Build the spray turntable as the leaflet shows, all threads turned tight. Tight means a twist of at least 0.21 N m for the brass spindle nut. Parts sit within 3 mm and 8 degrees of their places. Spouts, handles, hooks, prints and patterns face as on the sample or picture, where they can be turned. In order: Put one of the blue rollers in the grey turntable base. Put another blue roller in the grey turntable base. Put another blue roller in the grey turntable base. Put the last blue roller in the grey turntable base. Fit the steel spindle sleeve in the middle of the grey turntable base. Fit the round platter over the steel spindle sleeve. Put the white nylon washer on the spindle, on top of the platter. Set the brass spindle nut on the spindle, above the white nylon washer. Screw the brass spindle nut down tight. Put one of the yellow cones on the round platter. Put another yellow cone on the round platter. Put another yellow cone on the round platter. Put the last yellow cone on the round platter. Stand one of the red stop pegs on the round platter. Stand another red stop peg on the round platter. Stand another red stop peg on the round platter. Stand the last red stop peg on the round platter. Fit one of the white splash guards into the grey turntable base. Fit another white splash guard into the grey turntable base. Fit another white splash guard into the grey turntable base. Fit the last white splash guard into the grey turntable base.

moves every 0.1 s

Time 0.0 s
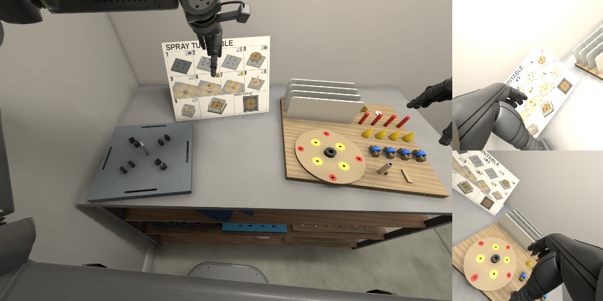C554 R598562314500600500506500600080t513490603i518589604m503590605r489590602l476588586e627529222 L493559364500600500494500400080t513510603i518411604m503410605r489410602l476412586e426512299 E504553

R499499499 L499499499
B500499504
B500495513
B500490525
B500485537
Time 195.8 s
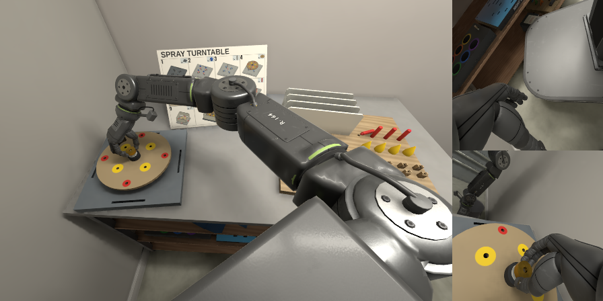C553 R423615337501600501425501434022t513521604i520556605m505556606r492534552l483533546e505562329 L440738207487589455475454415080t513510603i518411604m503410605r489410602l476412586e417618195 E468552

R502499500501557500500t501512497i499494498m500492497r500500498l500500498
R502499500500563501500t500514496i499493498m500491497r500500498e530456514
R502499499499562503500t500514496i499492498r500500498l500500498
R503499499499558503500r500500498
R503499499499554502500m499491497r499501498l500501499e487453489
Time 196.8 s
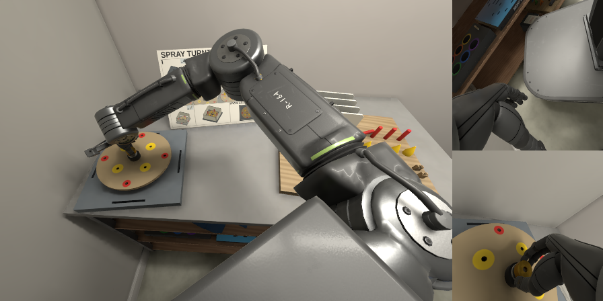C553 R423616337501600499437501578022t513522604i520556605m505557606r491535548l482534543e507543330 L440738207487589455475454415080t513510603i518411604m503410605r489410602l476412586e417619195 E468552

R502498500502572500500
R503499499502572500500e444499457
R504500499501571499500e437491442
R502498499502555500500e448489445
R501496499502533501500t498515496m500493498r500501500
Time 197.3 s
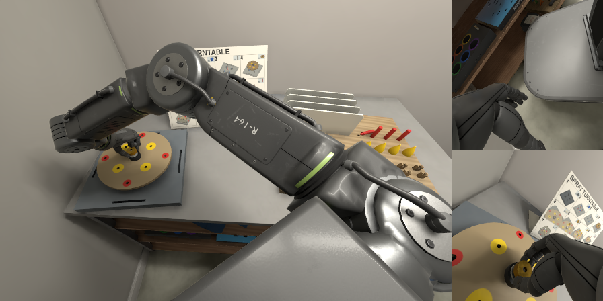C553 R423616337502600499529500596022t515521604i520556605m505555605r491536547l482535543e486542312 L440738207487589455475454415080t513510603i518411604m503410605r489410602l476412586e417619195 E468552

hold
hold
hold
hold
R502498499500498500500t500510498i499496499m500495498
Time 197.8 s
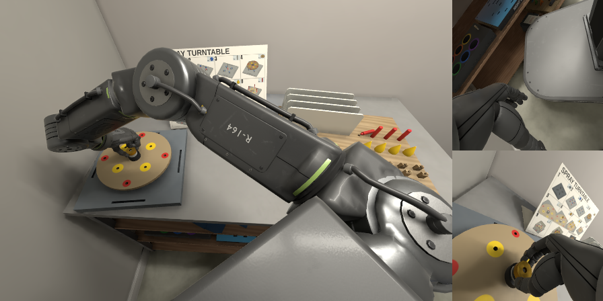C553 R423616337501600501541499591022t513521604i520556605m505556606r492536547l482535543e483541308 L440738207487589455475453415080t513510603i518411604m503410605r489410602l476412586e417618194 E468552

R502498499500494500500t500502500i500499500m500499500
R502498499500484500500t500499500i500501500m500501500e510496512
R502499499499473500500t500499500i500501500m500501500e521496523
R502500500499458500500t499498500i500502500m500502500e534500536
R501500500499446500500t499498500i500502500m500503500e545507544
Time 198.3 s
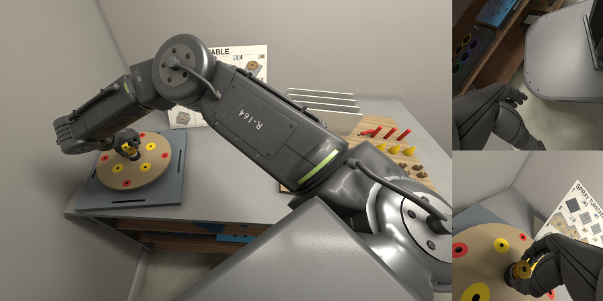C553 R423616337501600500517500599026t513518605i520558606m505557606r492536547l482535543e488540314 L440738207487589455475454415080t513510603i518411604m503410605r489410602l476412586e417618195 E468552

R501499500500438501500t500495500i500506500m500507500r500500501l500499501
R501498499500435501500t500497500r500500503l501497503e553512541
R501498498500434501500r500499503l500499504
R501498498500433501500r500498506l500499503
R502499499499433501500m500500499l500501503
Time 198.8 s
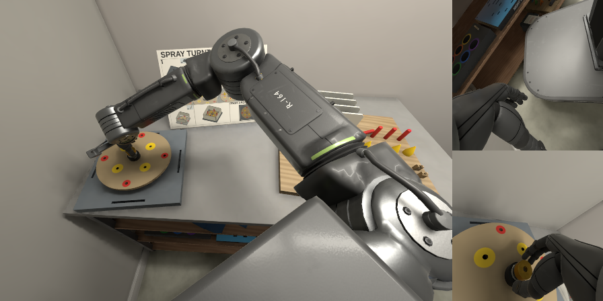C553 R423616337502600500434501575036t513515605i520564606m505564606r492535551l482533546e507543330 L440738207487589455475453415080t513510603i518411604m503410605r489410602l476412586e416618195 E468552

R502499500499433501500r500500503
R501499500499436502500r500500502l500500502
R500498501500440503500
R499498502500441503500
R500498502499439502500l501500501
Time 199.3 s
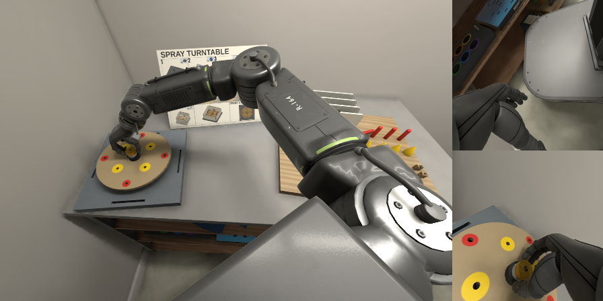C553 R423616337502600501401502488036t513515605i520564606m505564605r492534555l482533549e517551335 L440738207487589455475453415080t513510603i518411604m503410605r489410602l476412586e416618194 E468552

R501499500498436502500
R501500499498433502500e453527477
R501500497498445502500
R500499496499465502500
R501498497
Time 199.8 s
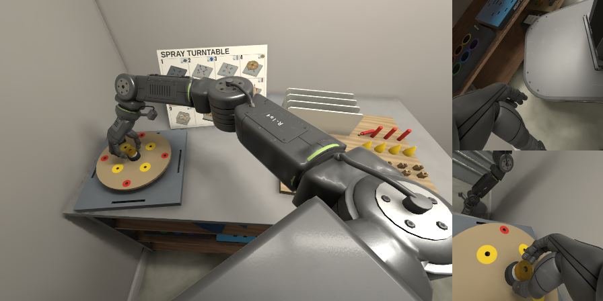C553 R423616337501600500434500425036t513515605i520564606m505564605r492534555l482533550e504562328 L440738207487589455475454415080t513510603i518411604m503410605r489410602l476412586e417618195 E468552

hold
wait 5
R501499499
hold
hold
Rt500504500i500495500m500497500
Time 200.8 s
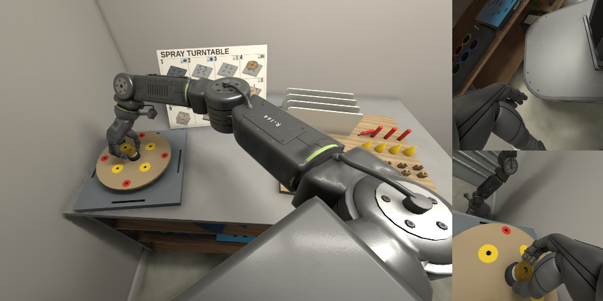C553 R423616337501600500436501423036t513515605i520564606m505564605r492534555l482533550e502562327 L440738207487589455475453415080t513510603i518411604m503410605r489410602l476412586e416618194 E468552

Rt500506500i500494500m500495500
Ri500493500
Rt500505500i500493500m500495500
Rt500505500i499493500m500495500
Rt500500499i499499499m500495500
Rt500506498i499495498m500499499
